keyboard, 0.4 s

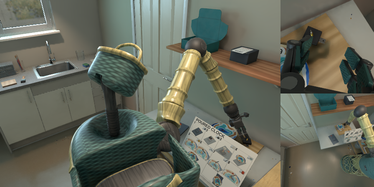R 672 925 1053, 50 86 -7, -18 3 -98, 70. Base. Camera 1060, -2 49 87, 100 4 0

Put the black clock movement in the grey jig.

> d8 f7 w4 x1
